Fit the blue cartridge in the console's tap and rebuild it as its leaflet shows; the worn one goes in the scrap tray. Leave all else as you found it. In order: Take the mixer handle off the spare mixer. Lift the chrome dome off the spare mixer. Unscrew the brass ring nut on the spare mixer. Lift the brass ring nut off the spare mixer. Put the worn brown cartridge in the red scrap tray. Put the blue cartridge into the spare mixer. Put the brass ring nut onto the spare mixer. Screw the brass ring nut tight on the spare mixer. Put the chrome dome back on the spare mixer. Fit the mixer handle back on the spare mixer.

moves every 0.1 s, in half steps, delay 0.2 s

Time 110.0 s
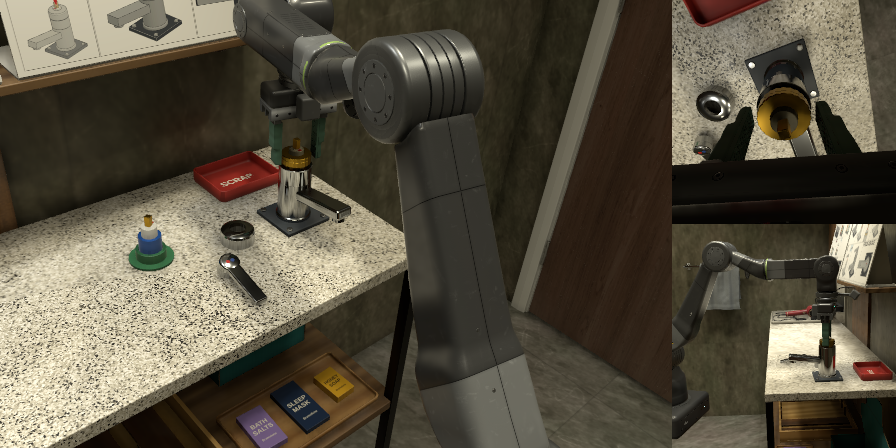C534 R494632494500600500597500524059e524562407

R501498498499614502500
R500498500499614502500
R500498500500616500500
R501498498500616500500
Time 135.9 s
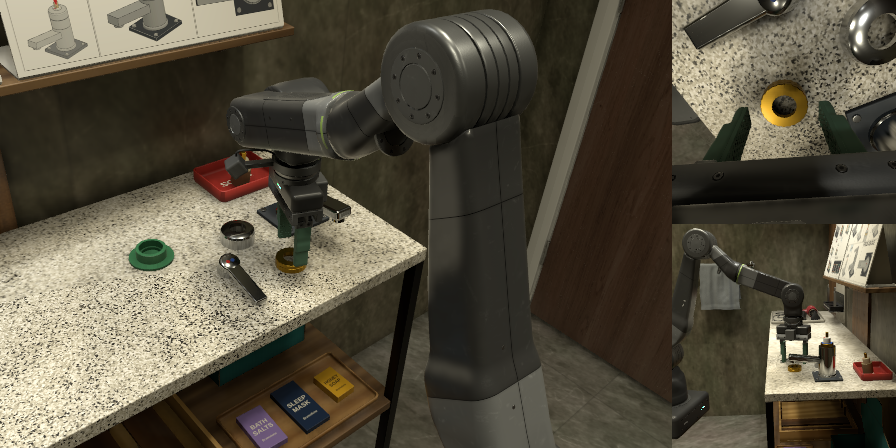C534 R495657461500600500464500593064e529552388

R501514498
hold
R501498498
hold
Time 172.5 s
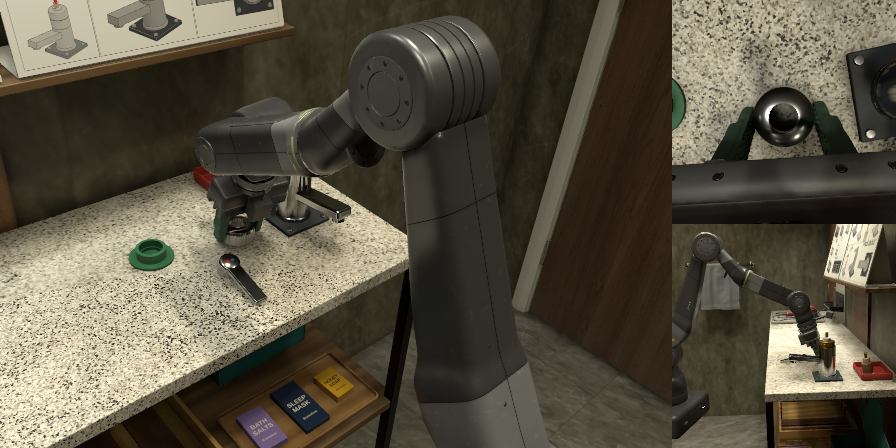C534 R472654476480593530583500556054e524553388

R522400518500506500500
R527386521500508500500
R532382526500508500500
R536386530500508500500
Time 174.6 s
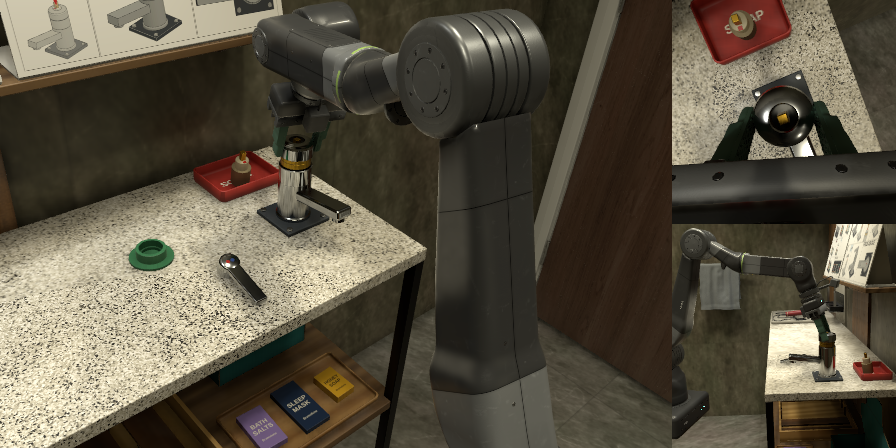C534 R494629495486593533592500540054e533552391

hold
hold
hold
R501504498
R501510498
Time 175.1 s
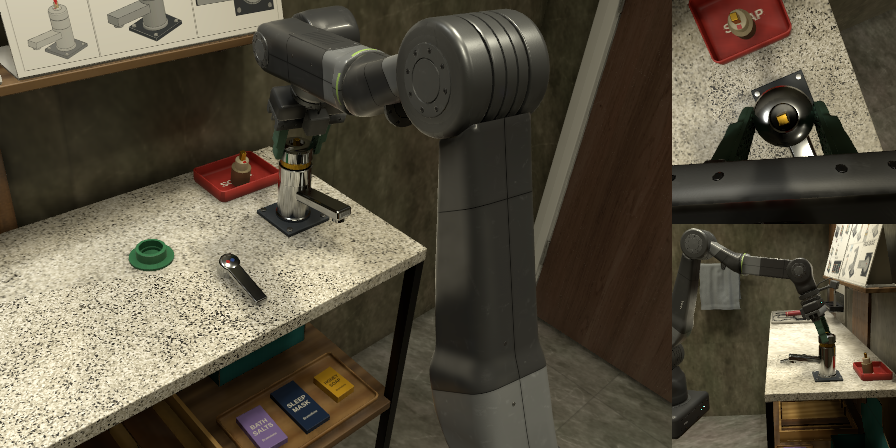C534 R494630495486593533592500540054e533552391

R501512498
R501512498
R501510498
R501510498
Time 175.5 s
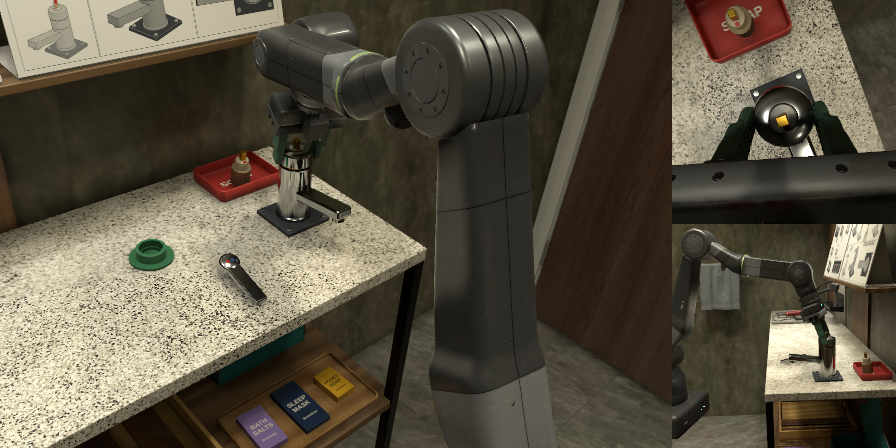C534 R494633495486593533592500540054e532552391

R501514498
R501518498
R501522498
R501524498
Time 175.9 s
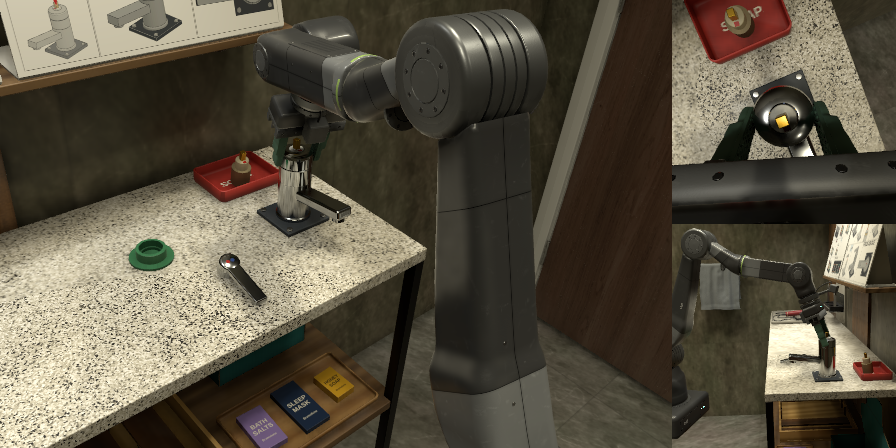C534 R494633495485593535592500540054e532552391

hold
hold
R501510498
R501502498
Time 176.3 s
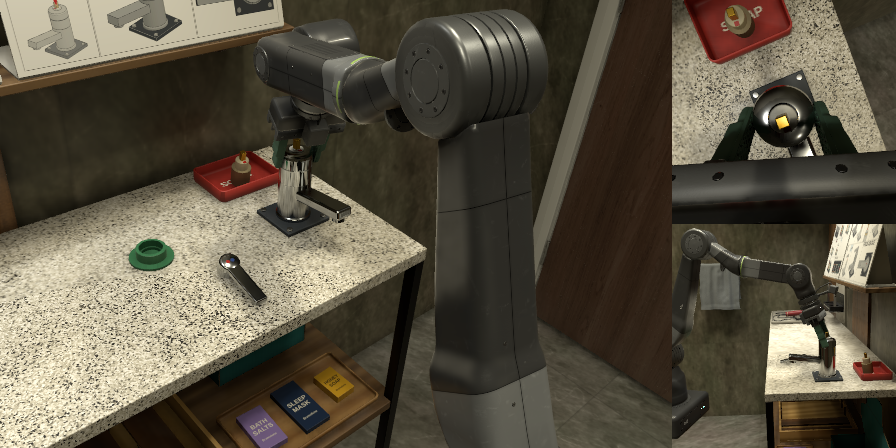C534 R493634495485592535592500540054e532552391

R501500498
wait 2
R501496498
R501494498
R501492498
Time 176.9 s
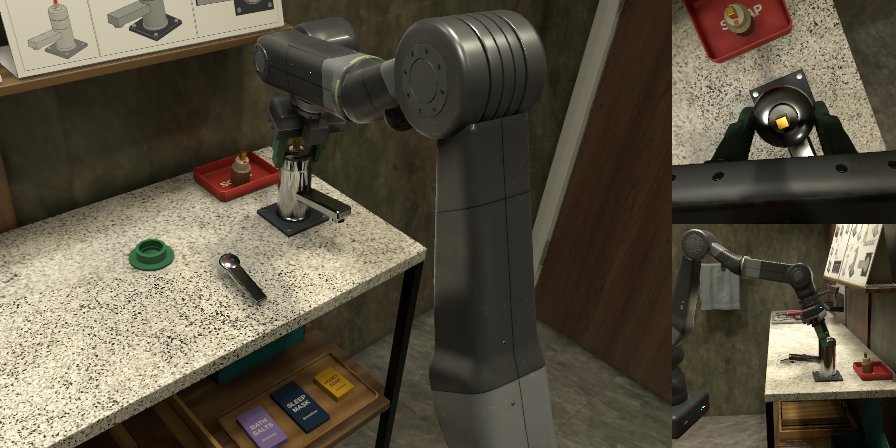C534 R493634495485593534592500540054e532552392

R501492498500502500500
hold
hold
R501498498500500500500
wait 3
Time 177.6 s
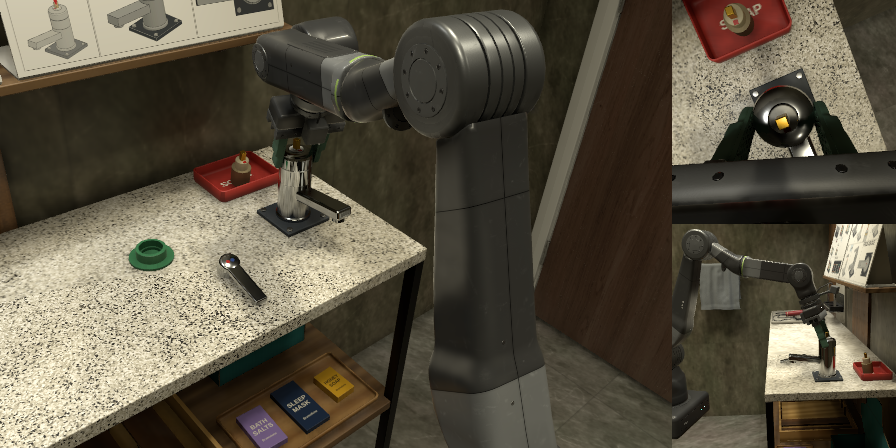C534 R493634495486593533592500540054e532552392

hold
hold
hold
hold
R501498498500500500519
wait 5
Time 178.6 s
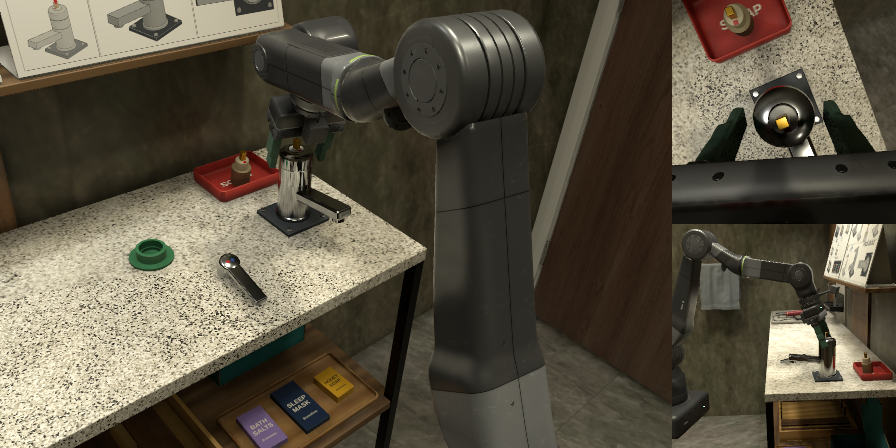C534 R493633495486593533592500540073e532552392

R501470498500500500489
R500440496
R493430478504496502500
R481440458505492503500
R467464430509486505500
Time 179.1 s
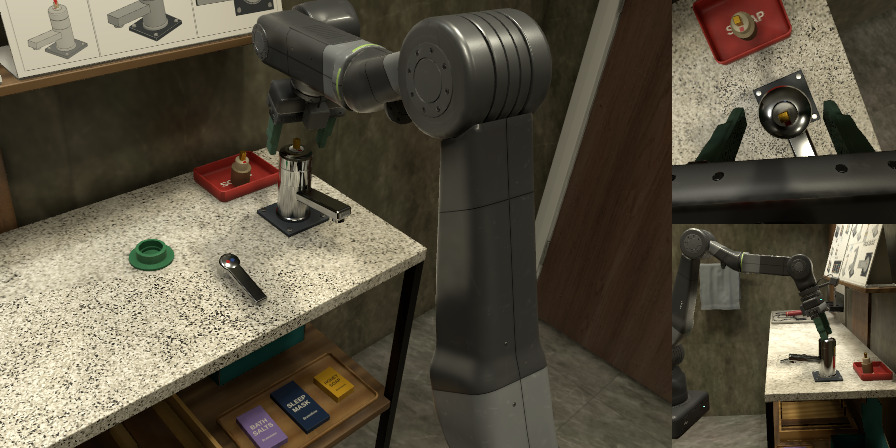C534 R493624493485593534591500541063e534550388

R457492410511482506500
R455516401511482506500
R457536407511482506500
R461556416510484507500
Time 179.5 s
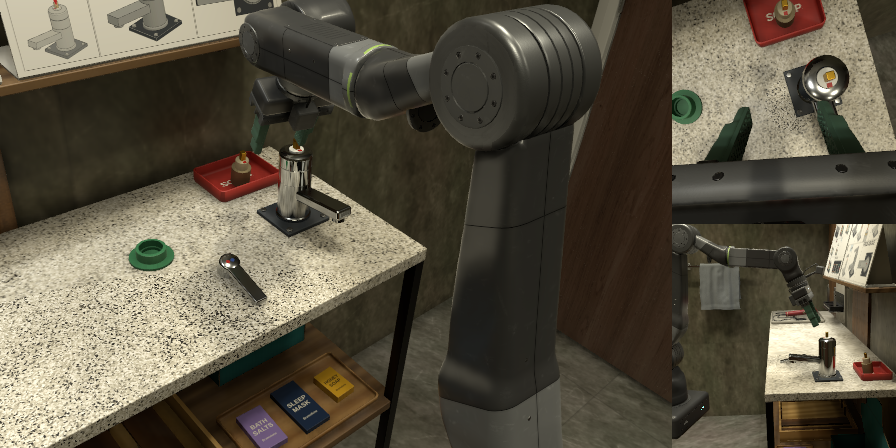C534 R484621475477589538586500551062e539545373

R465568425508486506500
R469574434506486506500
R474570443506488506500
R480556456504492505500
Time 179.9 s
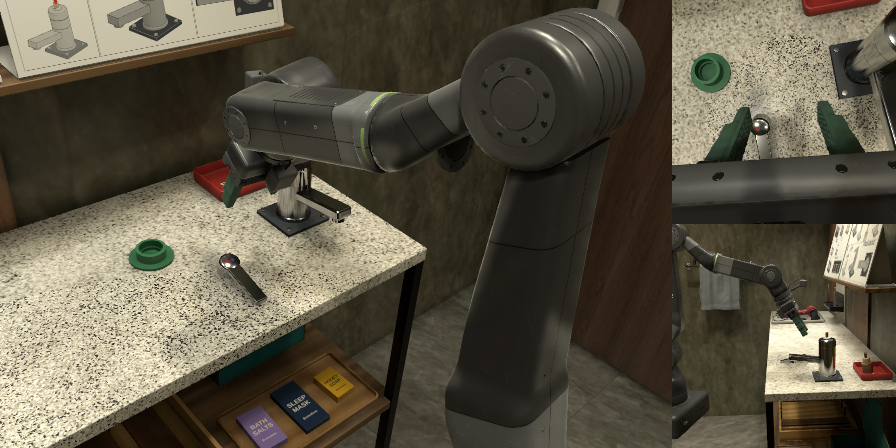C534 R476635458469586541579499561062e542544366

R487540468503494504500
R493520483501496503500
hold
R501500498
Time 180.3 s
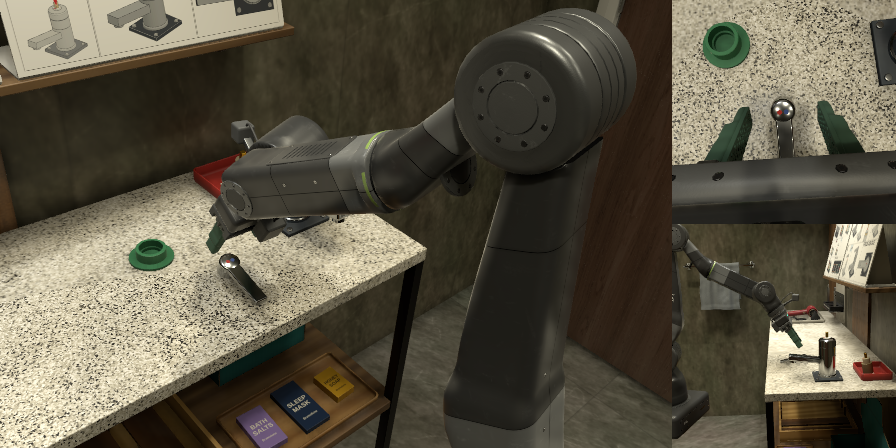C534 R473644451465584542576500565062e540544366

hold
hold
hold
R502500501
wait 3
R494520508500500500488
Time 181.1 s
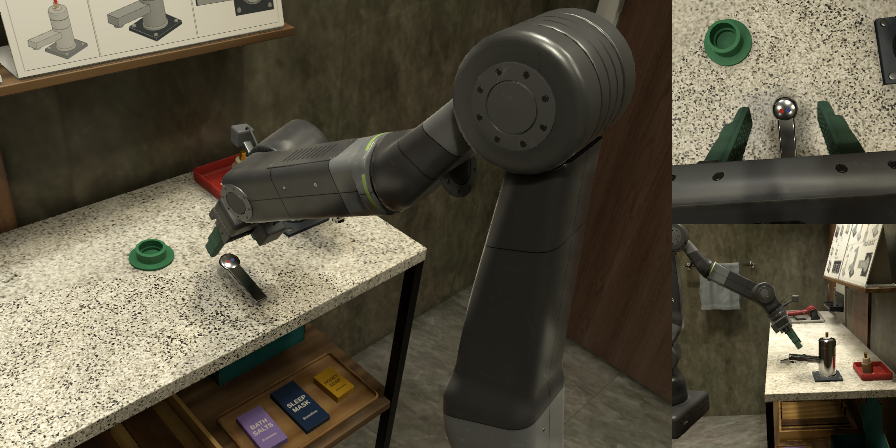C534 R473645451464584542576500565062e540544366

R487540516
R491550513500498500500
R497546505
R500538500
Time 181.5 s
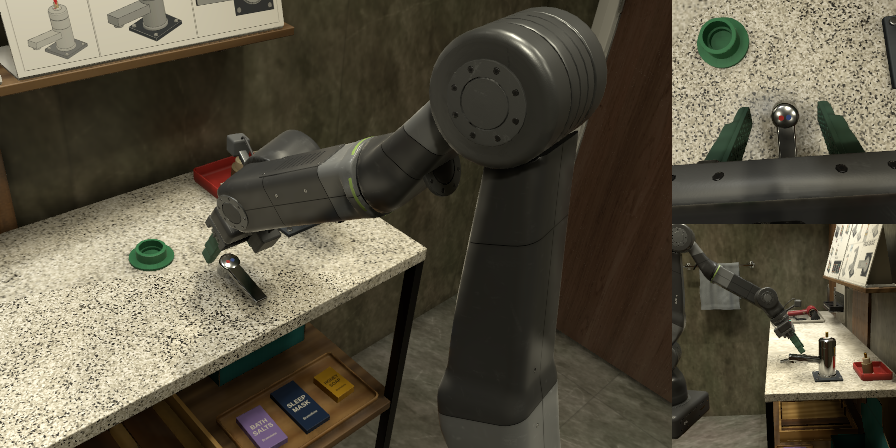C534 R471652454464584541576500565052e535546371

R501526498
R501514498
hold
hold
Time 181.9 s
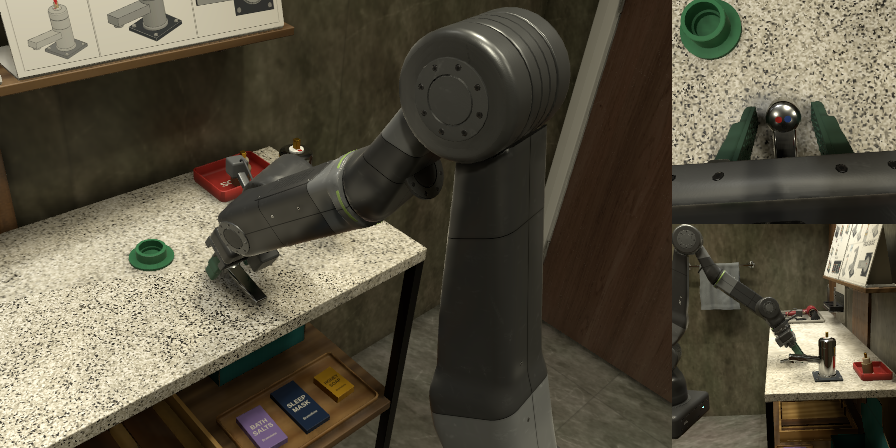C534 R471658454464584541576500565050e531547374

hold
R503498499500500500460
R503498499500500500460
R500500500500500500460
R500500500
R500498500500500500460
R501498498500500500490
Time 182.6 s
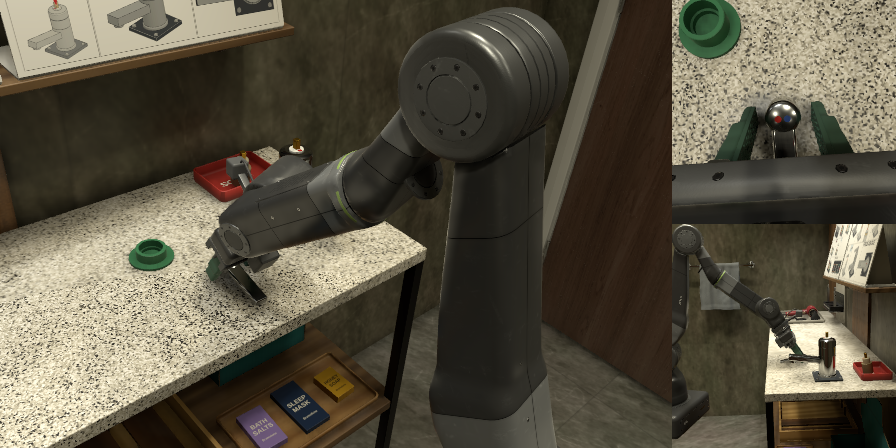C534 R471658454464584541576500565035e531547374

R501498498500500500490
R501498498502500501490
hold
R503498499500500500500
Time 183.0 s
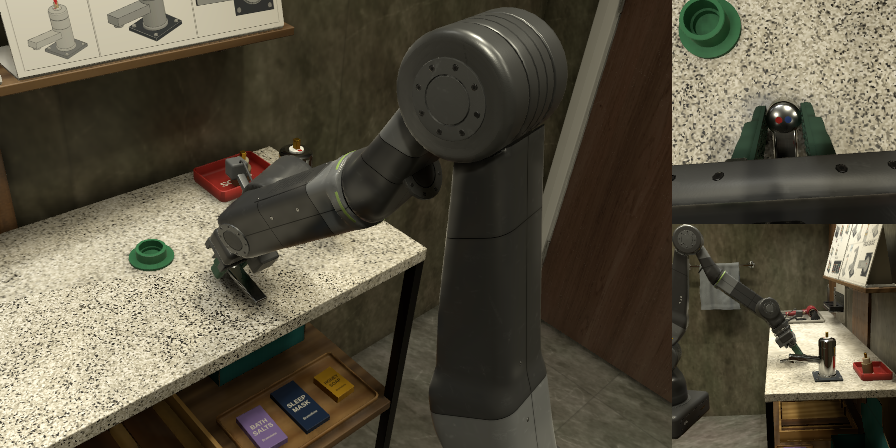C534 R471658454464584542576500565030e531547374

hold
hold
hold
R500474500
R503450504
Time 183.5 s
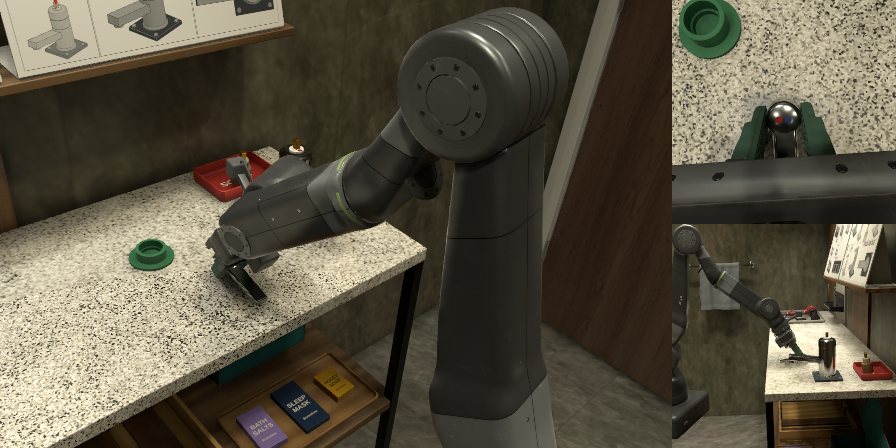C534 R471658454464584542576500565030e531547374

R513438518496500498500
R523436537492500494500
R532428555490500490500
R538422565488500489500
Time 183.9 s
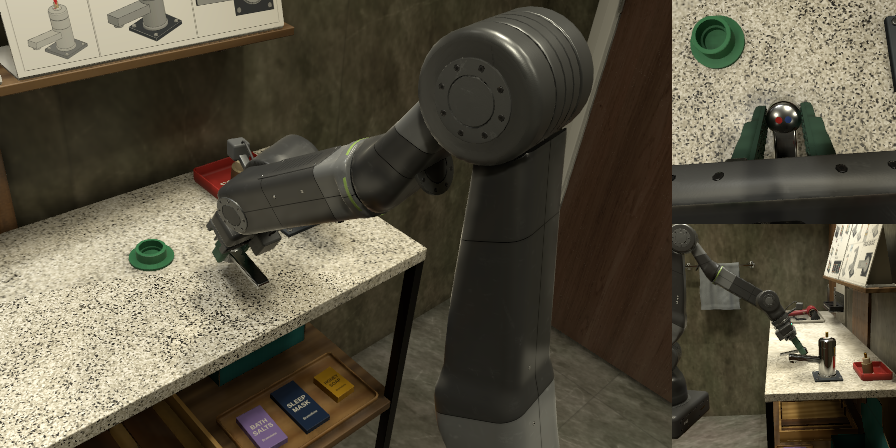C534 R473648457465585540576500565030e537545371

R541418572488500489500
R542416574488500489500
R545422578486500488500
R546432579484500487500
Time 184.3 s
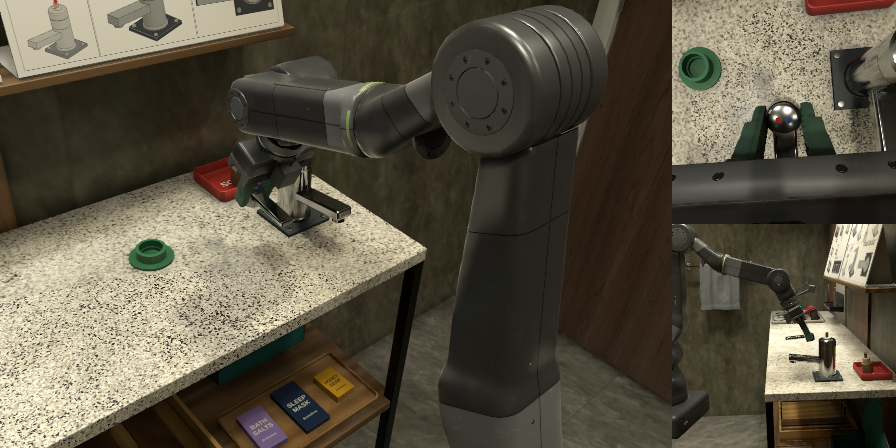C534 R481631471472591532575500566030e537546376

R546456579485500485500
R543482573487500486500
R530502550490502490500
R518512525494502494500
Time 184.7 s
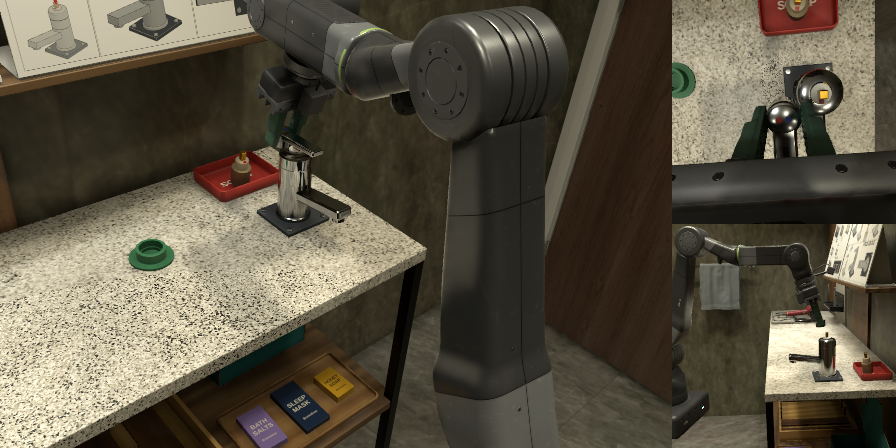C534 R490618489481596521575500566030e533552392

R507508508
hold
R501498498
hold
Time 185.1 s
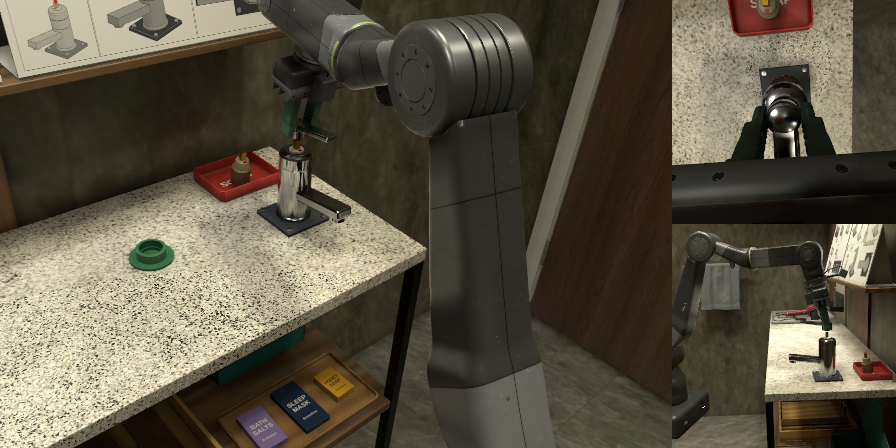C534 R494620495485597517576500565030e531555397

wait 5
R500504496500498500500
R500508496500496500500
R501508498
R501508498
hold
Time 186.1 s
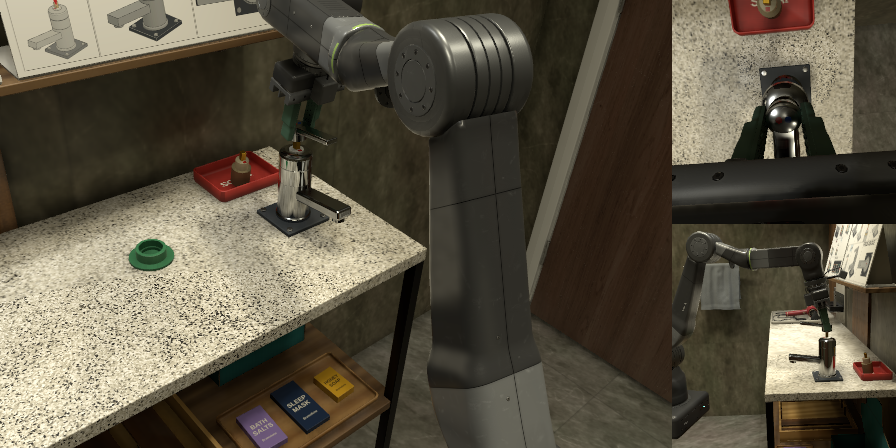C534 R493622494485597517575500567030e531555397

hold
R501498498
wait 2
R501502498
R501506498
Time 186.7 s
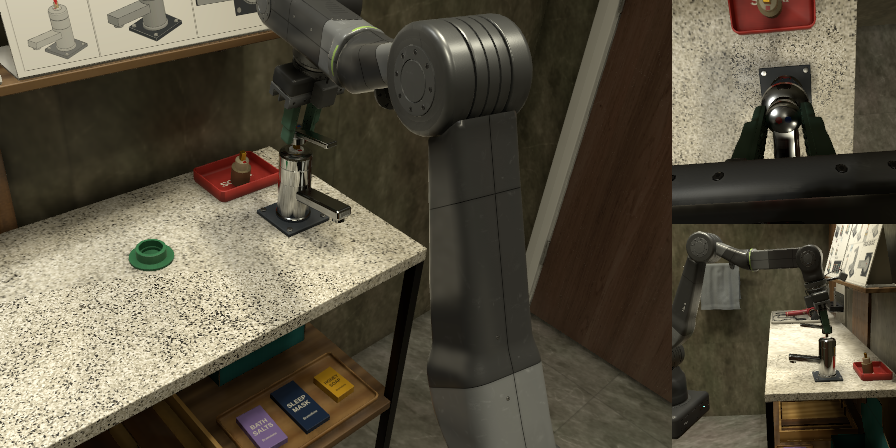C534 R493623494485597517575500567030e531555397

R501508498
R501508498
R501508498
R501508498
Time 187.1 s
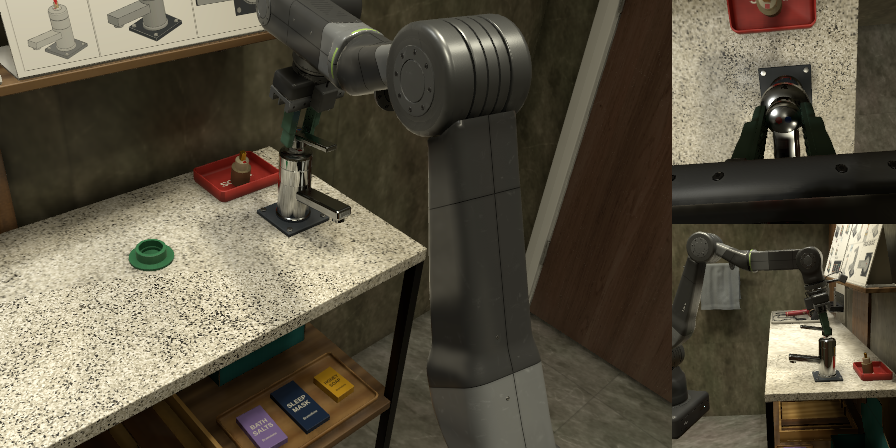C534 R494625494485597517575500567030e531555397

R501514498
R501518498
R501520498
R501522498
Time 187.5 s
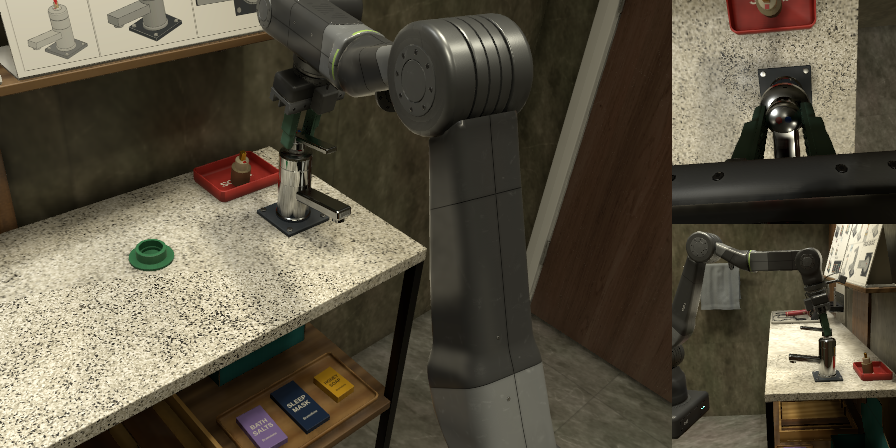C534 R494625494484597518575500567031e531555397

hold
hold
R502514496
R502506496
R502504496
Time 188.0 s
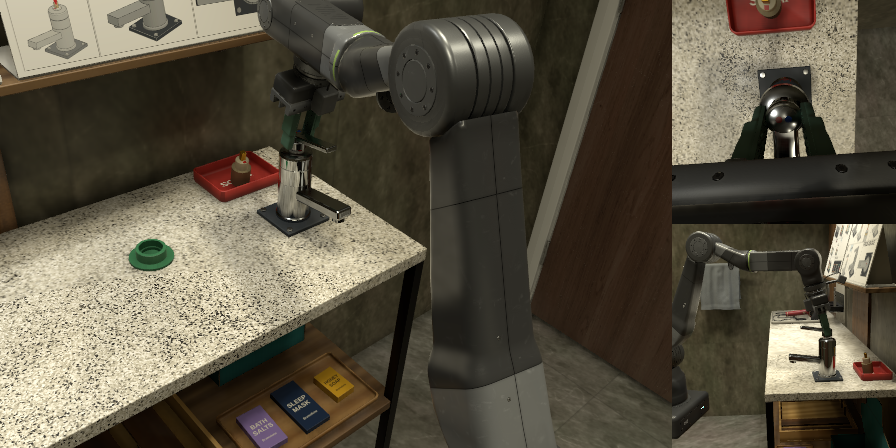C534 R494625494484597518575500567031e531554397

hold
hold
R501498498
R501492498
hold
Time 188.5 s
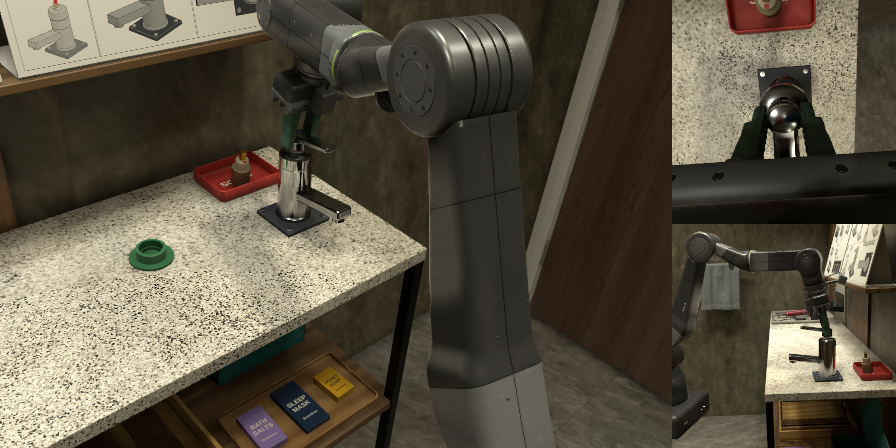C534 R494625494485597517575500567031e531555397

R501492498500500500500
hold
hold
R501498498
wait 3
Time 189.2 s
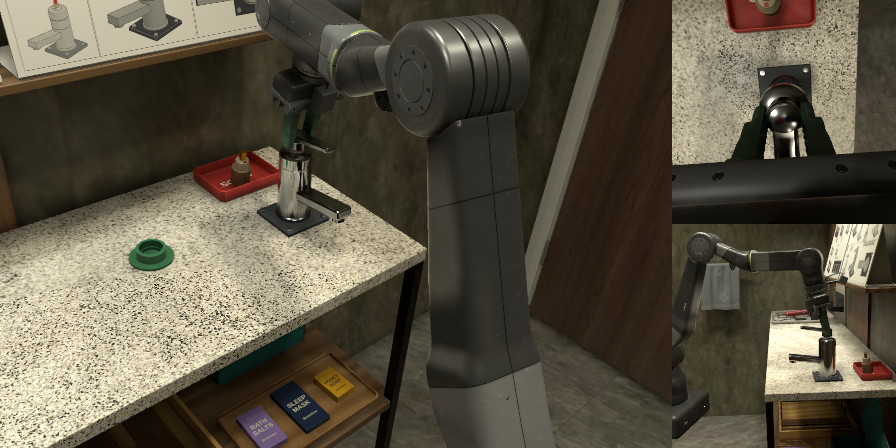C534 R494625494485598516575500567030e531555397

hold
hold
hold
hold
R501498498500500500539
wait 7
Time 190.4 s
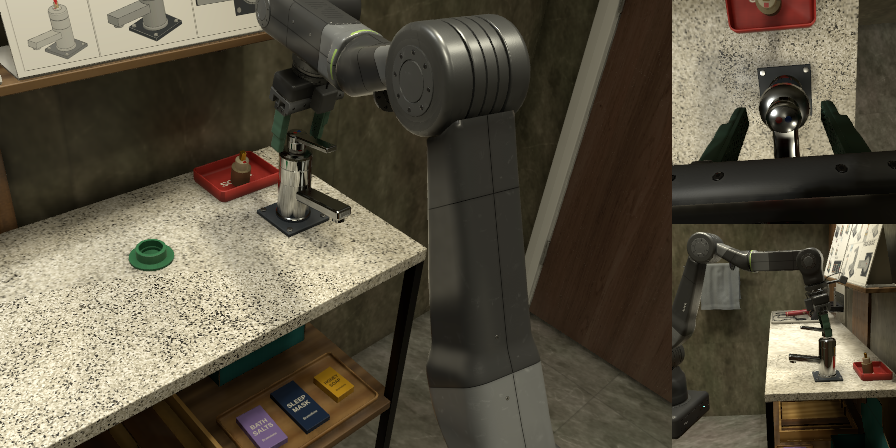C534 R494625494485598516575500567069e531555397

R504470493500500500540
R508442489502500501500
R518430478508500506500
R524436472510500510500
R525446470512500511500
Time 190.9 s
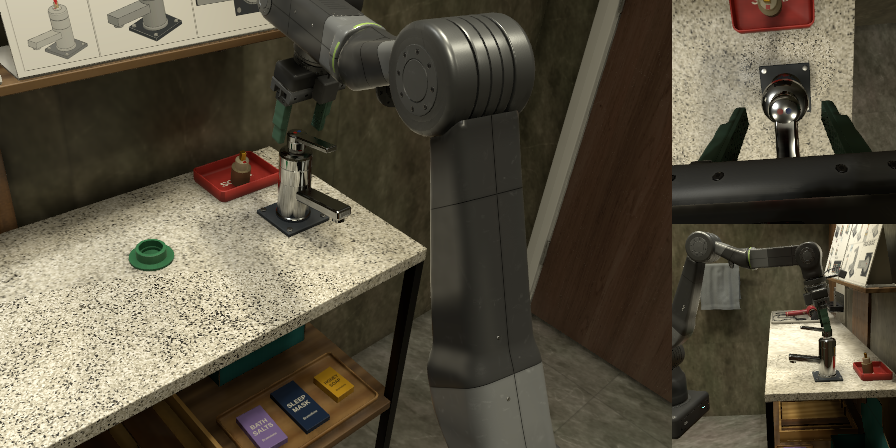C534 R495617493484597518575500567082e534552393

R519462476510500510500
R512478486
hold
hold
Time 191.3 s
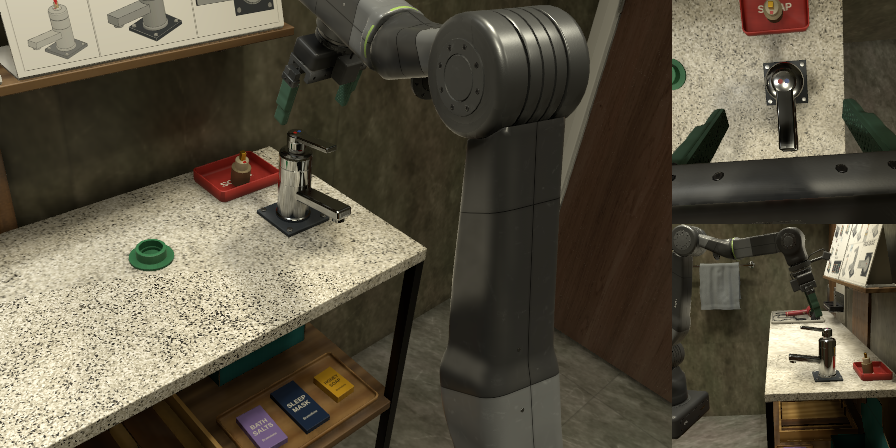C534 R500607487477594526575500567109e540548384

hold
hold
hold
hold
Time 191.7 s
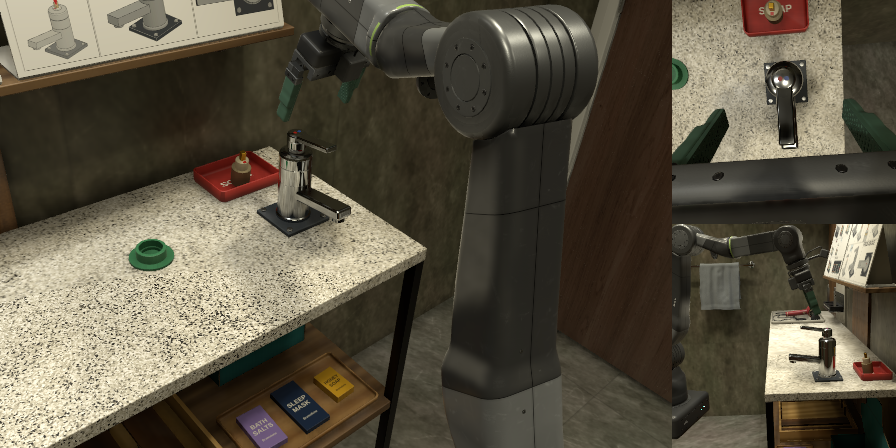C534 R500607487477594525575500567109e540548384

hold
hold
hold
hold
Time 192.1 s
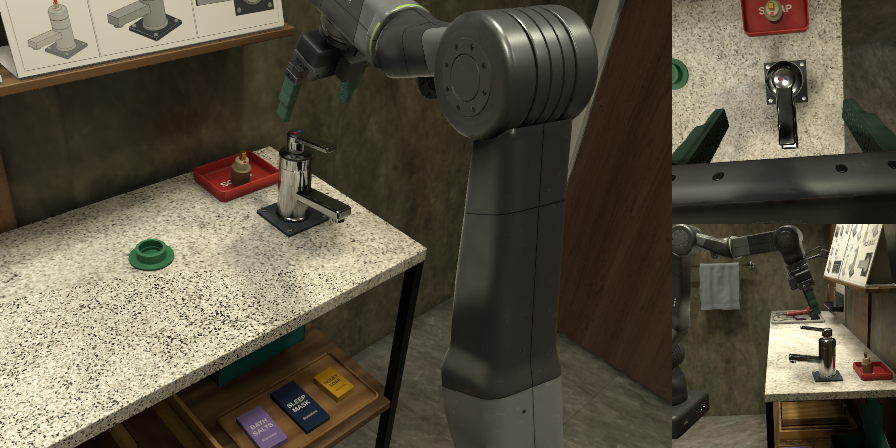C534 R500607488477594525575500567109e540548384

hold
hold
hold
hold
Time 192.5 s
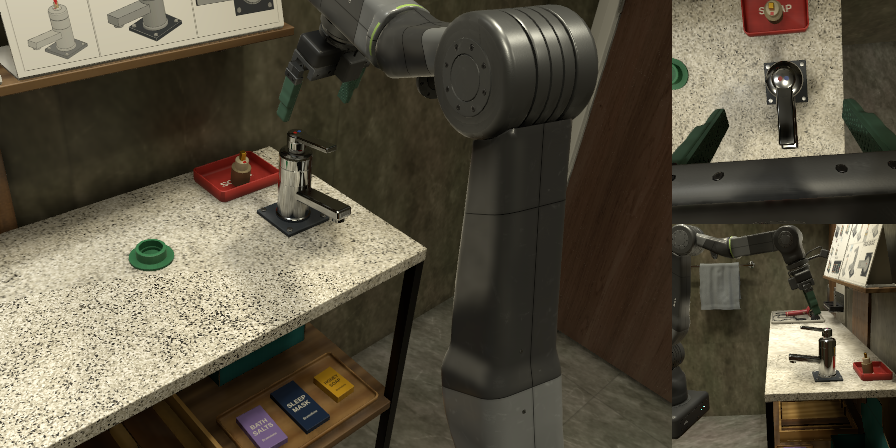C534 R500607488477594525575500567109e540548384

done
